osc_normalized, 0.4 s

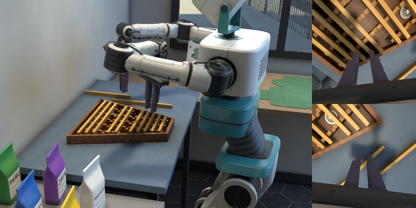R 536 -77 934, 2 3 -100, 75 -66 0, 16. L 353 39 924, 9 -4 -99, 90 -42 10, 26. Base. Camera -285 1523 1617, 35 -85 -39, -92 -39 2

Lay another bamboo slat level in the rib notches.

[0.218, -0.533, -0.008, -0.020, 0.036, -0.698, 0.75, 0.259, -0.478, 0.002, -0.060, -0.061, -0.785, 0.60, 0.000, 0.000, 0.000]
